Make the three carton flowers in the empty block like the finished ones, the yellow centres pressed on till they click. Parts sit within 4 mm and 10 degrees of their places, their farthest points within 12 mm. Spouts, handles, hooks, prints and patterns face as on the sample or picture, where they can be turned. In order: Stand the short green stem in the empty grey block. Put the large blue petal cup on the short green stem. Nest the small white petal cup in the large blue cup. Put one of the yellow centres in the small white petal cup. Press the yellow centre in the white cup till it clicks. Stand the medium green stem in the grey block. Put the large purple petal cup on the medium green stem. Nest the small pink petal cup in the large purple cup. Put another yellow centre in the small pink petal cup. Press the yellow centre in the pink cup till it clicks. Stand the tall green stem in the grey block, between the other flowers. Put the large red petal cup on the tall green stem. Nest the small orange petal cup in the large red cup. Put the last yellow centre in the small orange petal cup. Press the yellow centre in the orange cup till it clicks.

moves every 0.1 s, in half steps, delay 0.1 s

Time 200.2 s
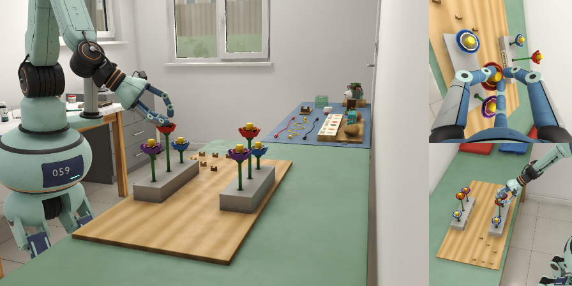C514 R466550520576564510542463417016t500482647i511507645m486510647e384442558

hold
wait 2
Rt500501499m502498499
Rt500499500m500499500
Rt500498500i502501500m498501500
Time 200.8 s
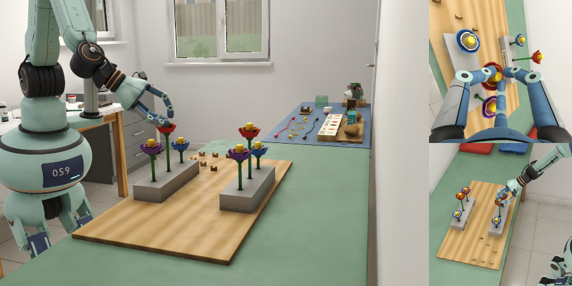C514 R466550520576564510542463417015t500482646i511507645m486510647e384442558

Rt500496500i504502500m496502500
hold
R502500500
hold
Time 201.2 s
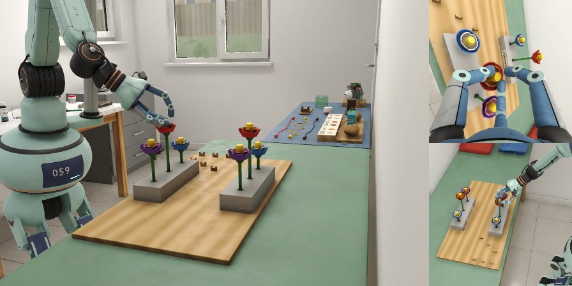C514 R466550520576564510542463417021t500480646i514508645m484512646e384442558

Rt500498501
Rt500498501m498500500
R500500500
R500498500t500497501
R500496500m498501501
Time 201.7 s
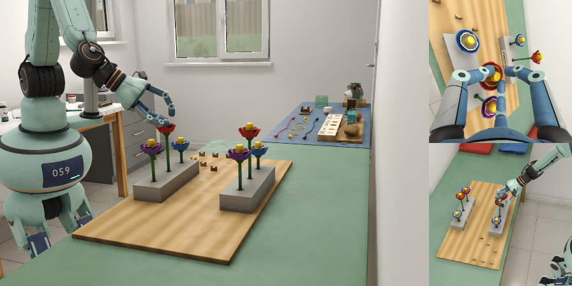C514 R467550520576564510542463417023t500479646i515509645m483512646e384442558

R500494500m500500501
R500490500t500500501
R500490500t500501500i502501501m501499500
Rt500502499i503502501
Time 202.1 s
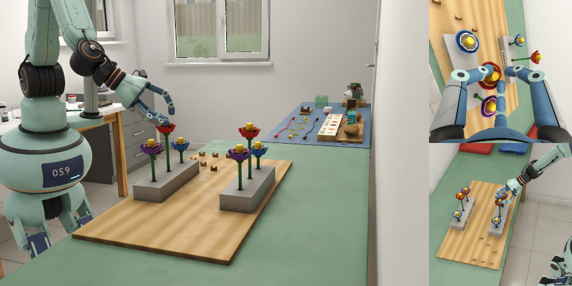C514 R466549520576564510542463417025t500477647i515509645m481512647e384442559

hold
Ri502501501
Ri502501501m500499500
hold
hold
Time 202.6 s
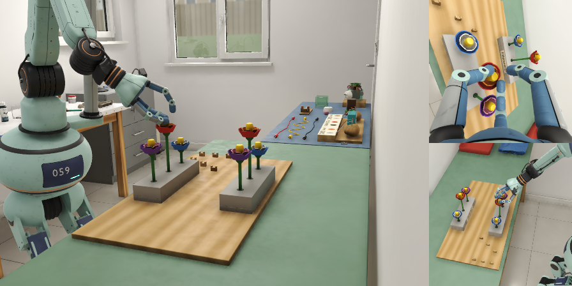C514 R466548520576564510542463417026t500479646i518511646m482511647e383441559

R490484501t500493500i506503500m494503499
R480468501
R467454499m495503500
R461446496
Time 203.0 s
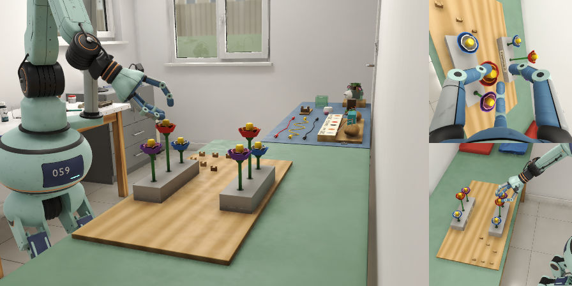C514 R464543520576564510542463417037t500473646i523513646m477513646e381440562

R463448495
R469456494
R475468494
R483478496
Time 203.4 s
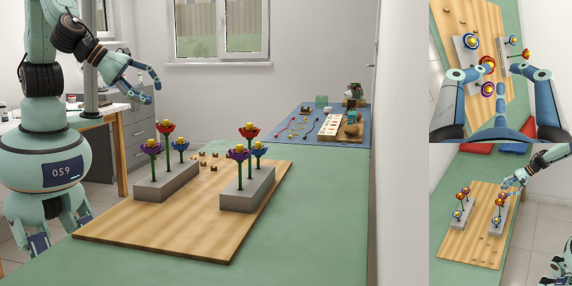C514 R456533519576564510542463417039t500472646i524514646m476514647e374436569

R492488497
hold
hold
hold
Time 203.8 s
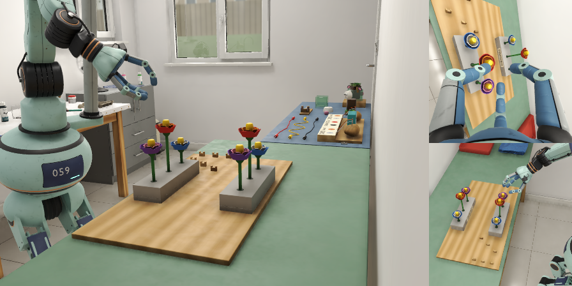C514 R454530518576564510542463417039t500472646i524514646m476514647e372435571

hold
hold
hold
hold
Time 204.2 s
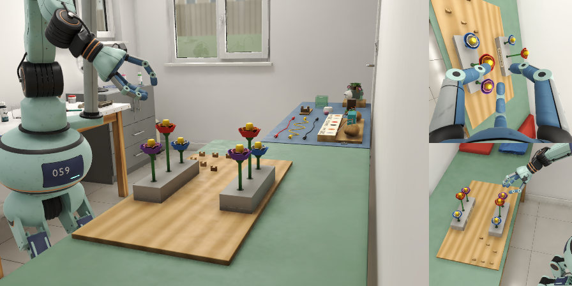C514 R454530518576564510542463417039t500472646i524514646m476514647e372435571

hold
hold
hold
hold
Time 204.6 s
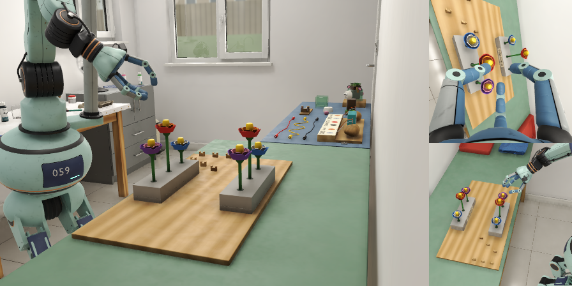C514 R454531518576564510542463417039t500472646i524514646m476514647e372435571

done
